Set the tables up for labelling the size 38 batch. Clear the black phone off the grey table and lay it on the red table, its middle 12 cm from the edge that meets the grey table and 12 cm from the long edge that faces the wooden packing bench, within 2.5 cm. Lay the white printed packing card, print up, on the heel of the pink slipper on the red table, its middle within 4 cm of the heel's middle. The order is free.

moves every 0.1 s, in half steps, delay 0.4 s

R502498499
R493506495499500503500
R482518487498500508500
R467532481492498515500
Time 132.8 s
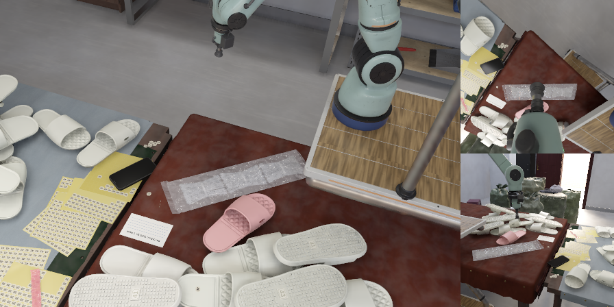C546 R507688529492599512585500553040e581577511

R454544475489498522500
R450548470486498528500
R453548471486498533500
R451548472484498534500
R446552468483496532500
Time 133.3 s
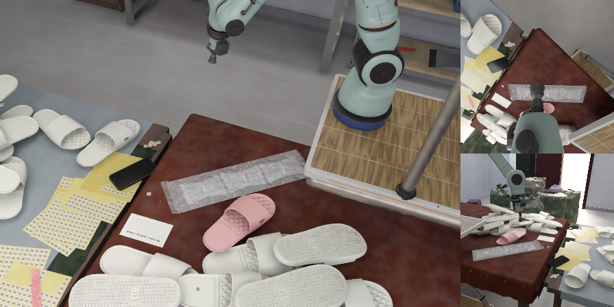C546 R499695525482598507583511554040e575580510

R441556466485496526500
R438560461488498516500
R434564458493500508500
R434564458496500505500
R436564457496498502500
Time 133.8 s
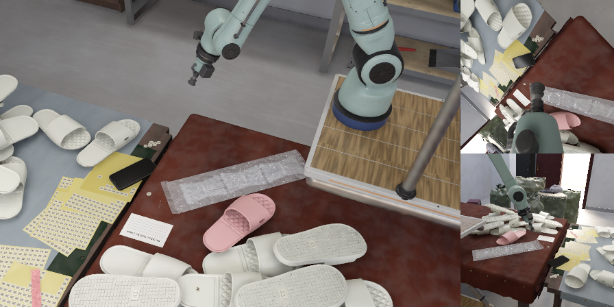C546 R484710517456590492575541552040e559588511

R439566458496498502500
R441568459496500502500
R443572462
R446576463497500499500
R450578466498498496500
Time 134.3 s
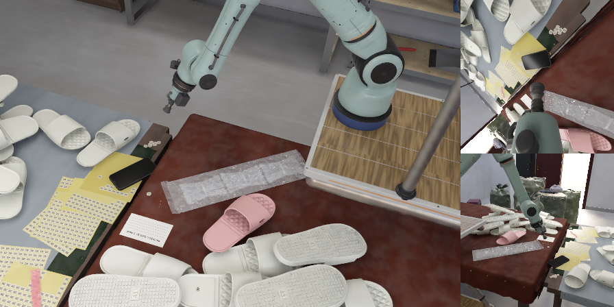C546 R466729505453587487573546551040e539605505

R454580470501500490500
R460580472506500481500
R468568479506500481500
R477552487504500486500
R487532493502500492500
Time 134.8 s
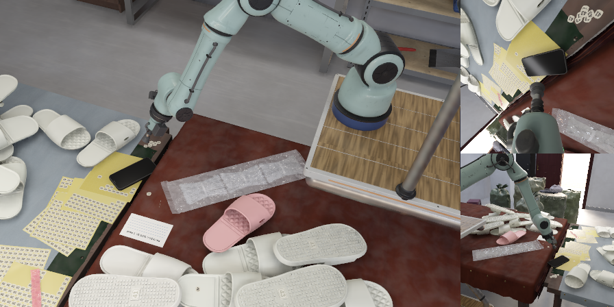C546 R451750496457589486575544550040e524627499

R495514496
R499504498
hold
hold
R502496499
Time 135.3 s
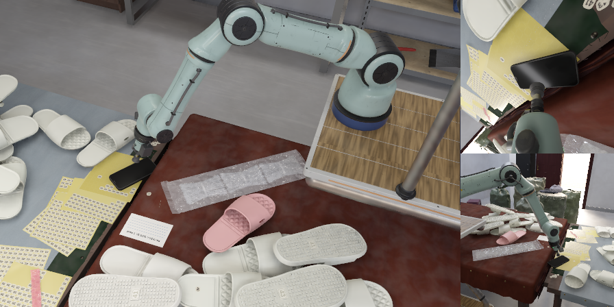C546 R445763492468594489579533552040e519642498

hold
hold
R504494500
hold
R502496499
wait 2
R496510493503500489460e493524492
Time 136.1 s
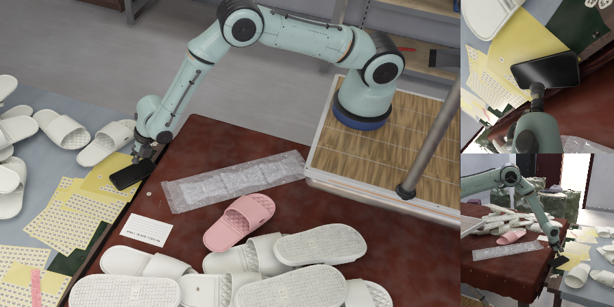C546 R445763492467594489579533552040e519641497

R490524485508500477500
R489530483509500470500
R492530489510500467500
R496530497509500470500
R500530500507500476500
R502524504504500486500
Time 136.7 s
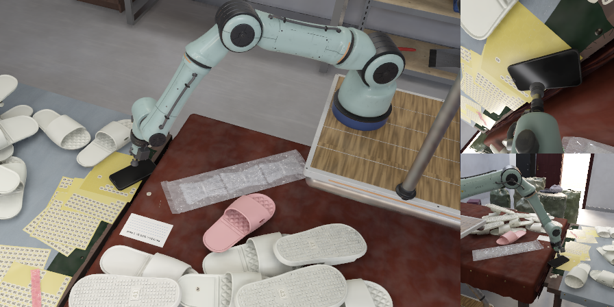C546 R443767489478597493582522553000e516650496

R503516505503500496500
R504506503
hold
hold
R506490506
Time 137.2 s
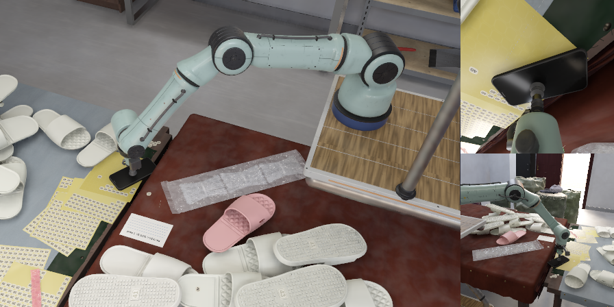C546 R442775489499600499585501553000e514663496

R506470511
R507442517498500505500
R509420520496500514500
R512418523494500522500
R520424524491500530500
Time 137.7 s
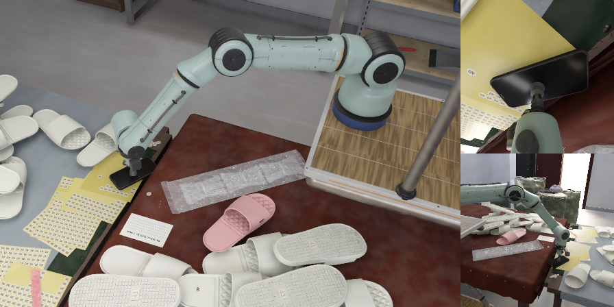C546 R443774490499600500585501553000e514661497

R526432522489500535500
R533440523489500535500
R545448524491500534500
R555452527493500533500
R568462525496500522500
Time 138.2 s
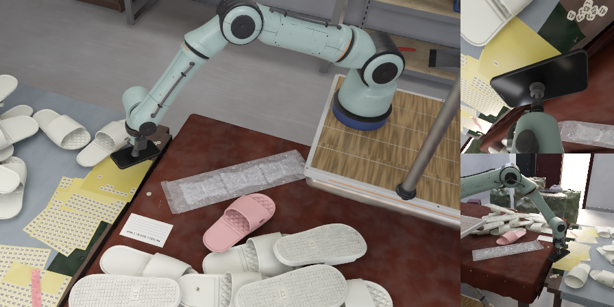C546 R446755496480598494582520553000e521634501

R577476524498500513500
R588488523
R596496526502500499500
R601506527504500491500
R601518527507502483500e512484505
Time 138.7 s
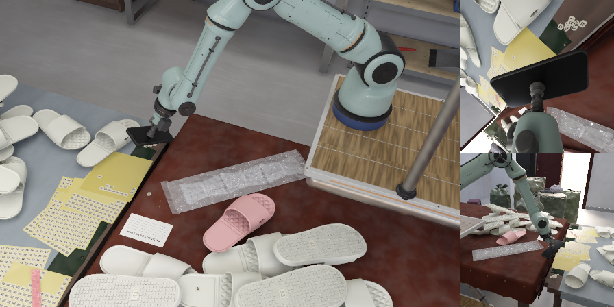C546 R461743503454588487573545551000e531616502

R592530528508502477500e500498504
R581538524507500476500e491512500
R558536519504500482500e487518500
R536528512503500489500
R517516507502500495500
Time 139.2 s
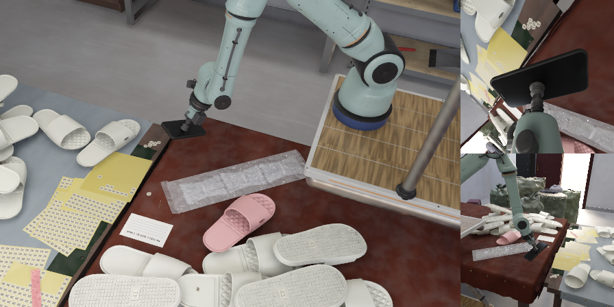C546 R487745511460591491577539551000e535611504

R505504502
hold
hold
hold
hold
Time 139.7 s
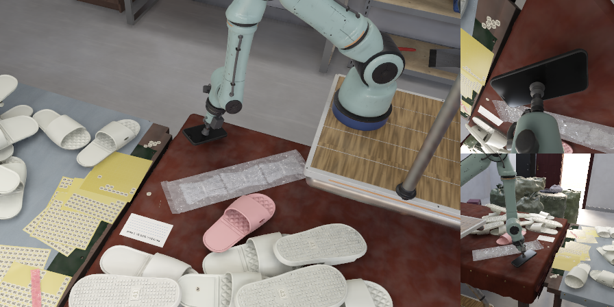C546 R499753515472596494581527552000e532614504

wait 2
R505514502503500489500
R511528503507500476500
R511534503510500467500
R510532501509500466500
R507528501506500474500
R503524501506500485500
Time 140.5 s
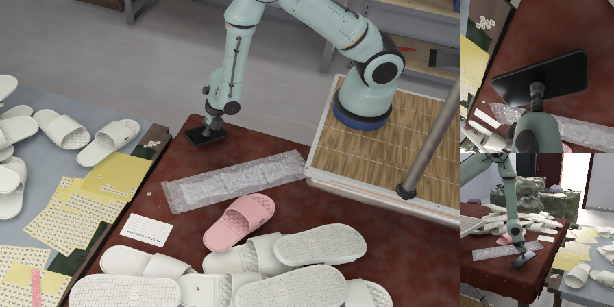C546 R500756515480598496583519553000e530617502

R502516499503500494500
R502508499499500498530
hold
hold
hold
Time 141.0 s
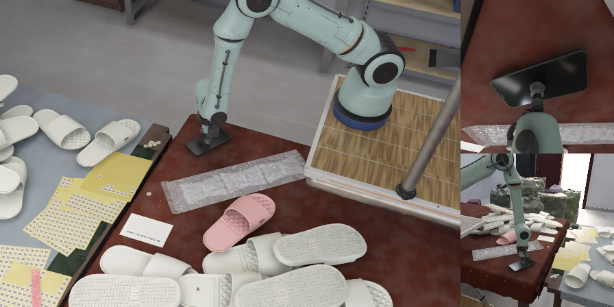C546 R501764515500600502584499554000e526624500

hold
hold
hold
hold
hold
hold
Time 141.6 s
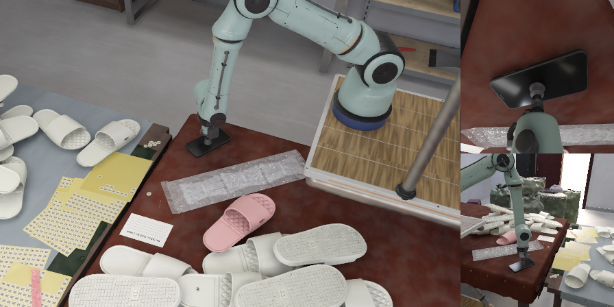C546 R501764516500600501584499553040e526625501

R503498501
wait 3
R502482499501500502500
R504464498500500504500
R500448491499500514500
R494438485495500525500
R488442474495498532500
R485450465494498535500
R482460453491498534500
R479468448489498533500
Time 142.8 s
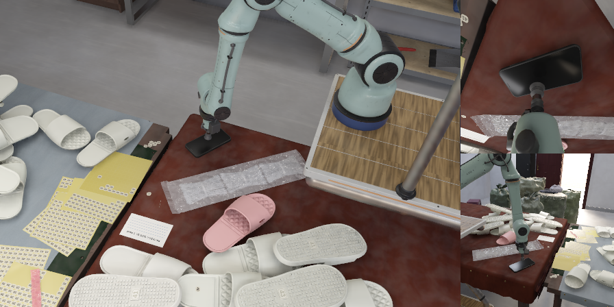C546 R500754514490599500584509553040e532615500

R472476436488496529500e511492478
R465478423490496524500e508498473
R460484413491496514500e506502465
R460490408491494505500e506508460
R459494406491494500500e503512460
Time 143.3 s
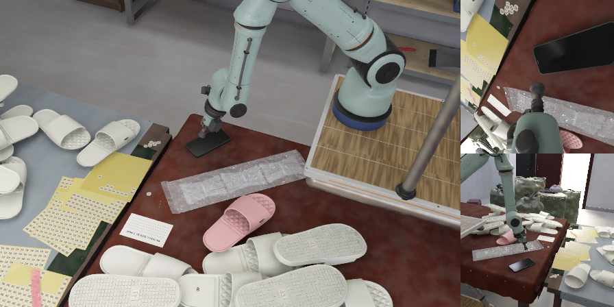C546 R494744500460591491575538553040e538609492

R459494406493496499500e503514460
R458496405496496500500e502518458
R459496404496494500500e501522456
R460500405496494500500
R459506406495496498500
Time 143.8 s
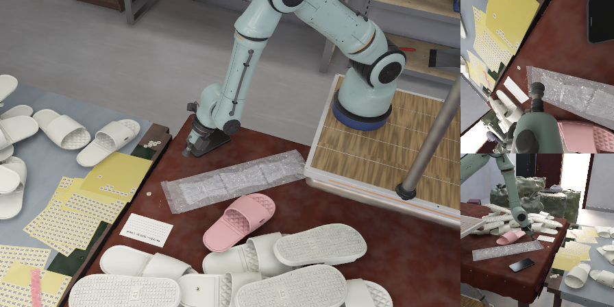C546 R482742475456588482571547553040e540611481

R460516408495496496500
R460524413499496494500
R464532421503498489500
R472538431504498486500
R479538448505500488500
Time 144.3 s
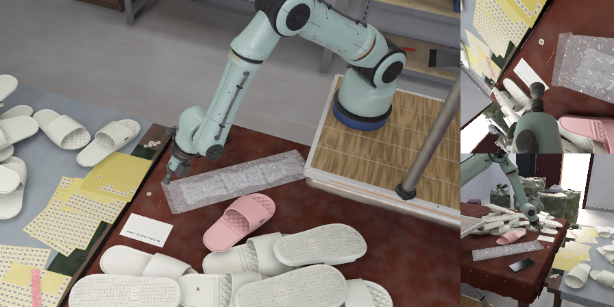C546 R471744449458588476569548554040e539620469

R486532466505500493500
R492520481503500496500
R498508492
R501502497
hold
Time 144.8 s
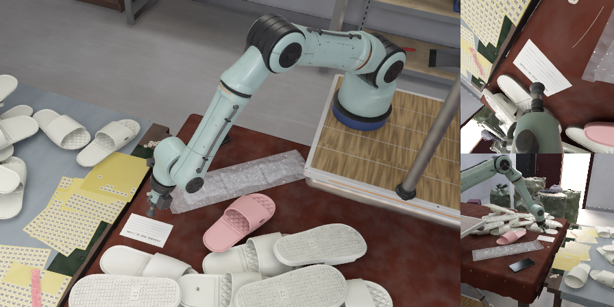C546 R463754432468593479573538557040e536635459

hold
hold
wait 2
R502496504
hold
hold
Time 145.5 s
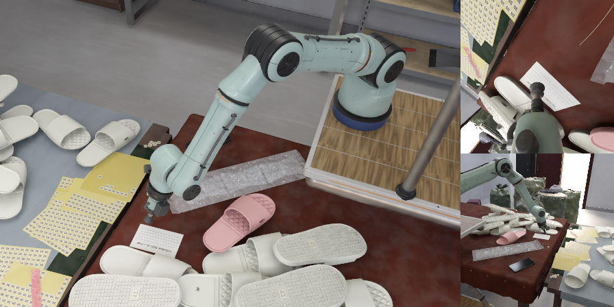C546 R462756431469593480573537557040e535637458

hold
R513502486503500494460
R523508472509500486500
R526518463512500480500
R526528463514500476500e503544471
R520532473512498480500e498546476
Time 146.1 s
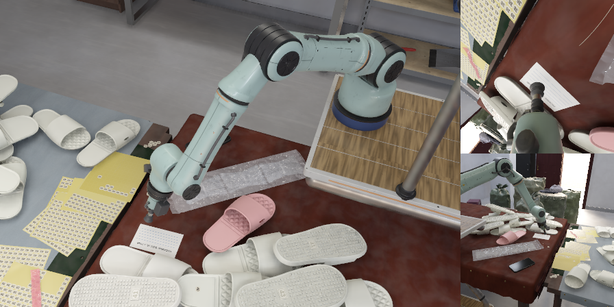C546 R463756430470594481574535557040e536637457

R511530487509500486500
R507524496505500493500
R504516498501500497500
hold
hold
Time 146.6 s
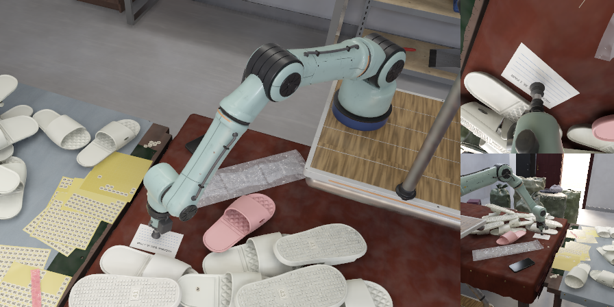C546 R468764422488599491578515560000e536648451

R503498501
hold
R503496501
R503484501
R503466501497502504500
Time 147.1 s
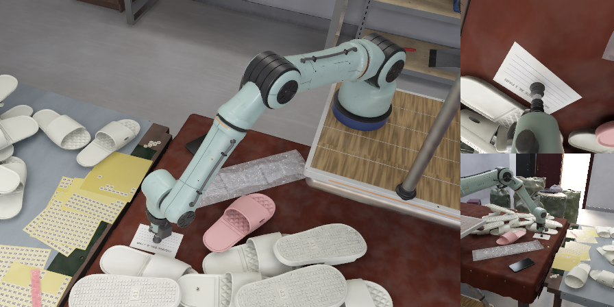C546 R469766422489599492579514560000e535650451

R507446501490508510500
R512436501484514517500
R519438501481516519500
R528446501479518520500
R537454501477518521500
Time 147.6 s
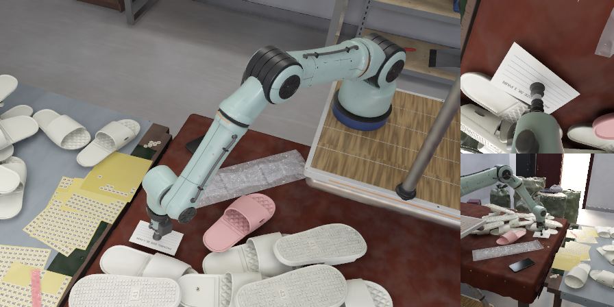C546 R469760422485598489580519557000e537643451

R548462501477520517500
R563472503480524509500
R575480500484526500500
R575490500493524488500
R573500501501520477500
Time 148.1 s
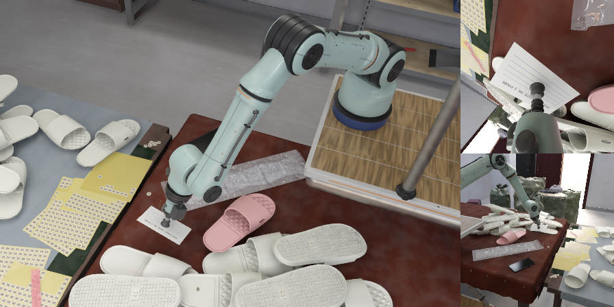C546 R478746422465590474582543537000e546625452

R571510500504516470500
R568518500509512470500
R555524500508506477500
R538524502506502485500
R521514500
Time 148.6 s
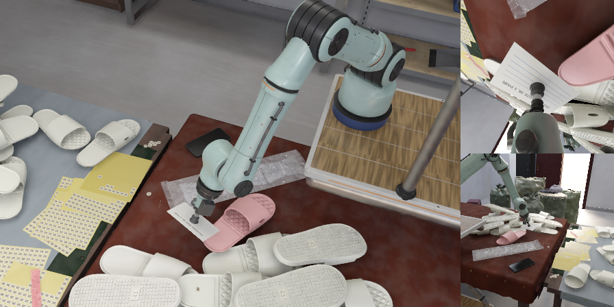C546 R497745423471593476593533516000e556618449

hold
hold
hold
R501498502
hold
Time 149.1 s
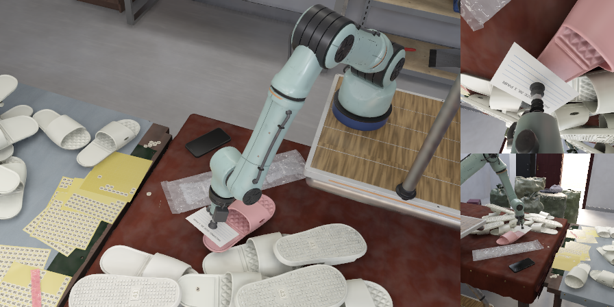C546 R506750423482597481597521514000e557620446

hold
R500498500
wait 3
R507512501506500494500
R514526501514500488500
R514534501517500484500e509540461
R512536501517500482500
R507530501513500486500
R503520501
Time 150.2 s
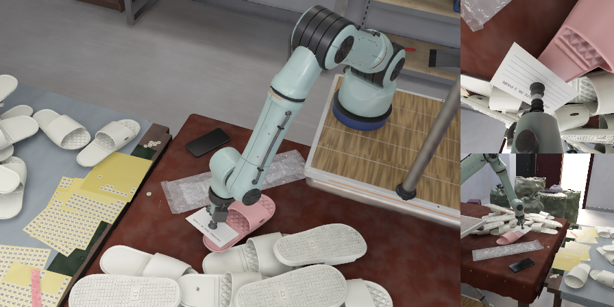C546 R507752423485598484597518515000e557623443

R502510499
R503506501500500500530
hold
hold
hold
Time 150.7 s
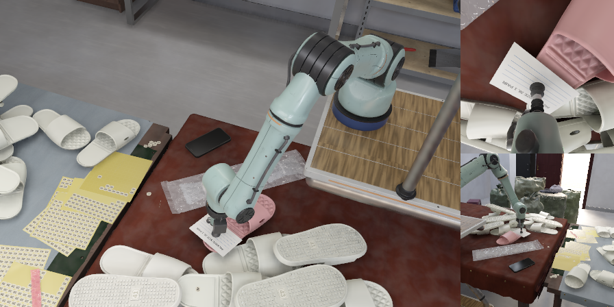C546 R508760423496600495599505516000e557631438

hold
hold
hold
hold
hold
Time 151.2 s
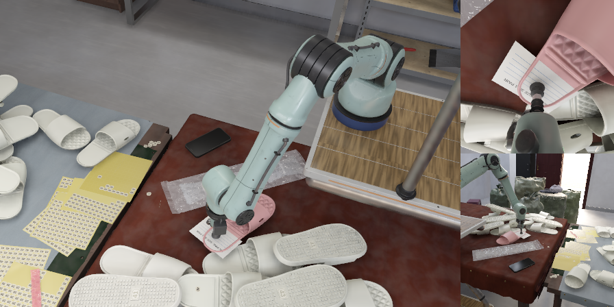C546 R508760423496600495599505516040e557631438

R503482501499500503500
R503462501497500506500
R505438504491500514500
R509422509486500521500
R515414515485500526500
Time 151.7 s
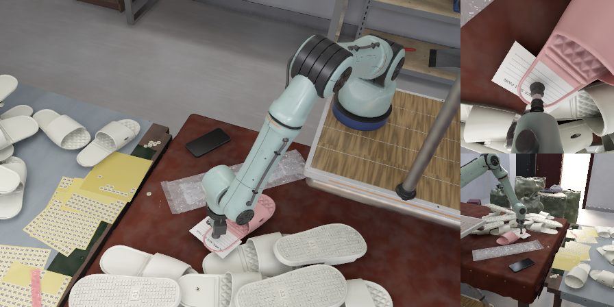C546 R508760423496600495599505516040e558630438

R522416520482500530500
R529418528481500528500
R531424531484500525500
R526440527490500519500
R522460520493500513500
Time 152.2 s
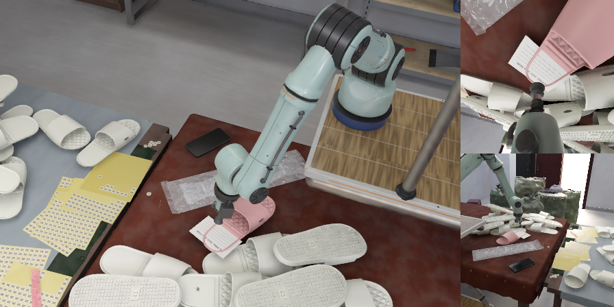C546 R511741425478596484596525515040e567610446

R512480509
hold
hold
R501498502
hold
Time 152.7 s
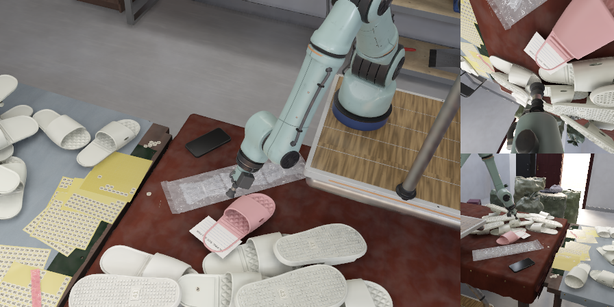C546 R517726432461588473590543511040e574597457

R503498501
hold
hold
hold
hold
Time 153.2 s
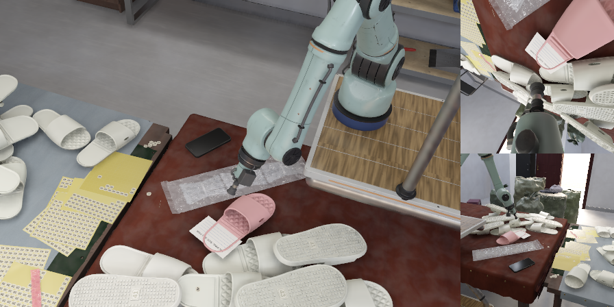C546 R517726432461588473590543511040e574597457

hold
hold
hold
hold
hold
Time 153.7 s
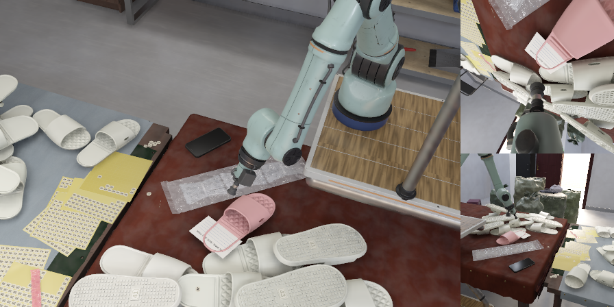C546 R517726432461588473590543511040e574597457

done
